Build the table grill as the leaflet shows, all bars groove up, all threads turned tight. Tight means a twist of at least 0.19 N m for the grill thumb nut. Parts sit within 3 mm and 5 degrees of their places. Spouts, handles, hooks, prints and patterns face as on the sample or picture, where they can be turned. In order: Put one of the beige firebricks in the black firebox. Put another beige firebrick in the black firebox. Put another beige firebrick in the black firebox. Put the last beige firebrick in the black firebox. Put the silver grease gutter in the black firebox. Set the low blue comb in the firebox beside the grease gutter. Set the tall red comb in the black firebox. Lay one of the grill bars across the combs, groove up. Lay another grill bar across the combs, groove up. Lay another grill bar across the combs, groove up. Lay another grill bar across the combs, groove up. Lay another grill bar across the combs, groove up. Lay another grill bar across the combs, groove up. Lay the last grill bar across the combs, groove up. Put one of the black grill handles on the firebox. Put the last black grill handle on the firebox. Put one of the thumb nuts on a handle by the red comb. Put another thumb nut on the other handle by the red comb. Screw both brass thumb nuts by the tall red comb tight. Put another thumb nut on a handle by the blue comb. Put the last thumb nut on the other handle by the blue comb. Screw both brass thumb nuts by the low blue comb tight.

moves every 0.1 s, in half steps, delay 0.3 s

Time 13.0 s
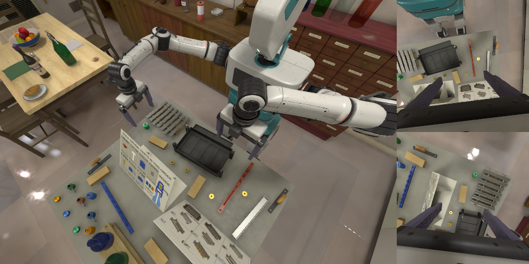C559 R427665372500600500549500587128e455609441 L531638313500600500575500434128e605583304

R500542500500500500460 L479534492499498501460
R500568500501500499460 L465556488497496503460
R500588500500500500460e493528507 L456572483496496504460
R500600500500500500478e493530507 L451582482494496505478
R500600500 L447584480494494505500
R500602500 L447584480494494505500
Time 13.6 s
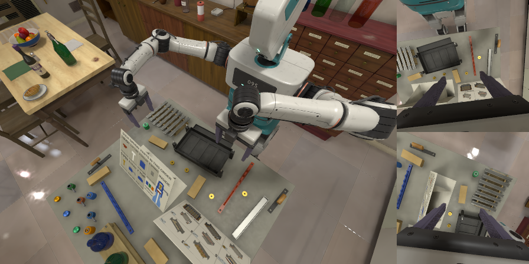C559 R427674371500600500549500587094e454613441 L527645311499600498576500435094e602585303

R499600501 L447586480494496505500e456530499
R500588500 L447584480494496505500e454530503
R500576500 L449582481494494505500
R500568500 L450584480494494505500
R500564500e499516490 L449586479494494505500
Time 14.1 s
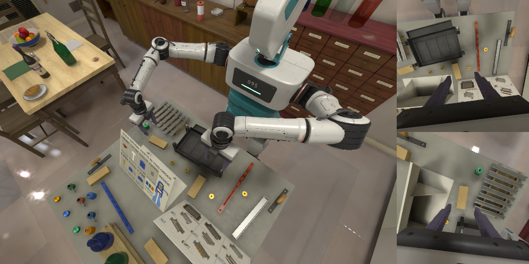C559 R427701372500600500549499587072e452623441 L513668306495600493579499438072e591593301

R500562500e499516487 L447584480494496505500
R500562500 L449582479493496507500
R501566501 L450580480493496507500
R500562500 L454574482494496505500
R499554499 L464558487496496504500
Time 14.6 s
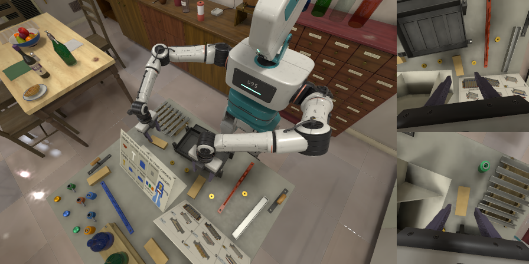C559 R427720372500600500549500587072e451629439 L499691300492599488582499442072e577606302

R500542500 L476538492
R500522500 L489518497
R500506500
hold
hold
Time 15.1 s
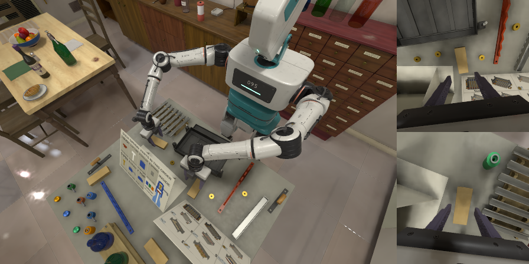C559 R427736372500600500549499587072e451637435 L489709296490598483584499445072e567618305

hold
L499500499
hold
hold
hold
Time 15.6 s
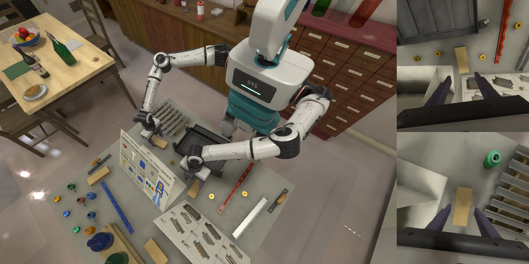C559 R427737372500600500549500587072e452637435 L488709296489598483584500445072e567619306

R509504492 L500518500
R518510487 L501538499499498501500e496512501
R516522488501500501500 L500560497e490526504
R509532492 L500574497e490540504
R503532497 L501582499e490550504
R500524500500500500460 L500576497e493544507
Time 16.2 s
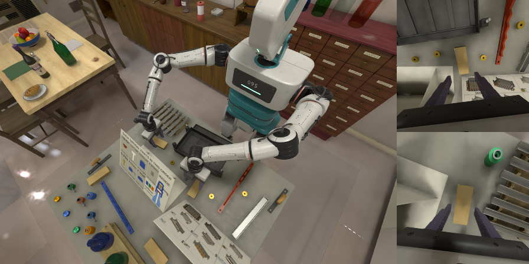C559 R429738370500600500549500587072e452637434 L488713296489598482584500446072e566620306

R500512500500500500460 L500560497501498501500
R499504499499500501460 L500542497
L500522500
hold
R501500501500500497460
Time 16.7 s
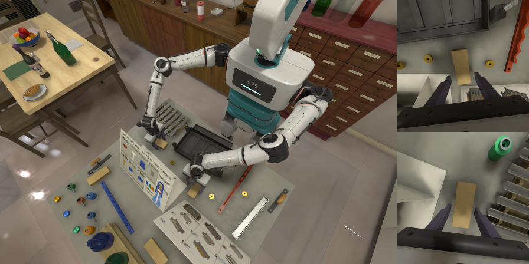C559 R430744370500600501549499587072e452641431 L488733295489598483584500446072e563632307

R501500501500500497490
R501500499500500500490
R501500499500500500490
hold
hold
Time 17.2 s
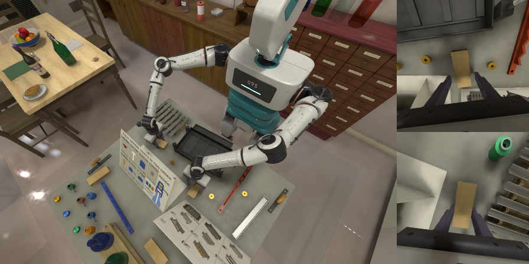C559 R430744369500600500549500587049e452641432 L488736295488598483584500446072e563634308

L501510499500502500500
L500520497
L500526497e499528501
L500526500499500499500e503528503
L500524500e501526504
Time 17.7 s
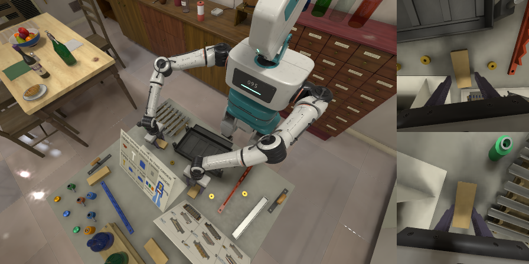C559 R430744369499600500549500587049e452641431 L489737295488598483584500446072e563635308

L500518500e503516503
L500510500e501508501
hold
L500500500
L500498500500500500460
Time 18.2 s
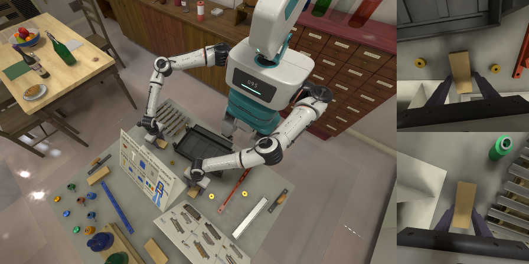C559 R430744369499600500549500587049e452641431 L489743295489598482584500446072e562641308

L500500500500500500460
L500500500500500500460
L500500500500500500460
L500500500500500500460
L500500500500500500490
L500500500500500500490
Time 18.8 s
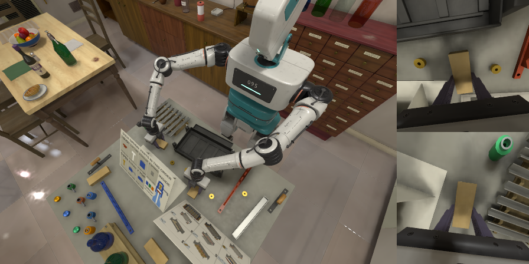C559 R430744369499600500549500587049e452641431 L489743295489598482584500446049e562642309

L500500500500500500490
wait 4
L500480500
L500456500
R501500501 L499434499
L501426501
L501422501
L500422500
L500422500500500500500
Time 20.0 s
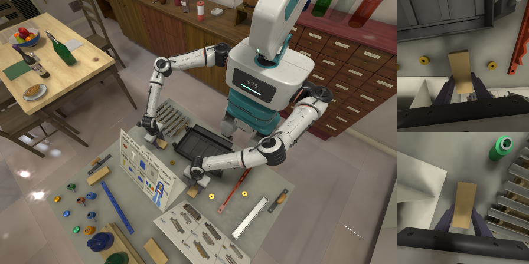C559 R430744369499600500549500587049e452641431 L488735294489598482584500446049e564636307

L501424501e509450498
L508430512
L518440524
L538474546499500496500
L556508568499500493500
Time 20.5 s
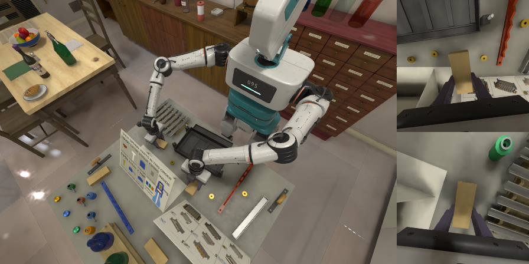C559 R430744369499600500549500587049e452641432 L489714295489598482584500446049e567623304

L563526580499502493500
L565528582500502494500
L565530582500500494500e495484510
L563530580499500493500e489484515
L562528579500500492500e485492516
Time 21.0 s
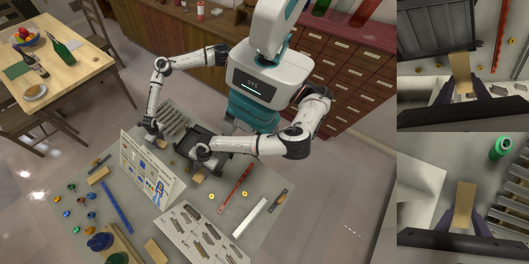C559 R430744369499600500549500587049e452641431 L500710309491598481584497445049e572613303

L557528573502500493500e485500513
L542526553e484502515
L528522534500500497500
L515512516
L505504506
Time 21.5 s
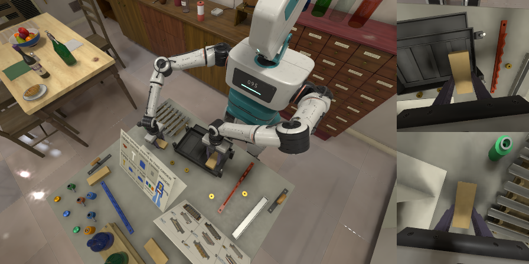C559 R430744369499600500549500587049e452641431 L517718330497598480583492445049e569610306

hold
hold
hold
hold
hold
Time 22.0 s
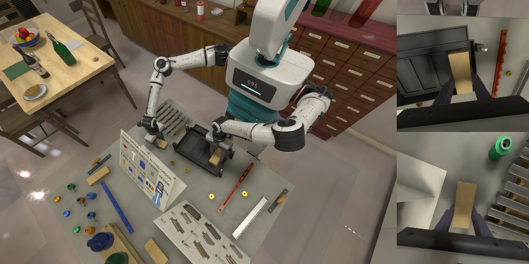C559 R430744369499600500549500587049e452641431 L521722335498598480583491445049e567611308

L499512496504500496500
L499526493507498493500
L500532494506498495500
L500528497
L500516500
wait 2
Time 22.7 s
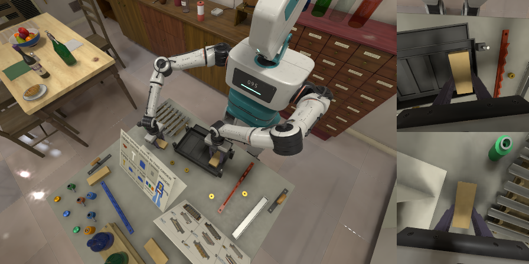C559 R430744369499600500549500587049e452641432 L520727333501599484583490446049e567615306

hold
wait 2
L501502499
L501508499
L503512500
L500512500
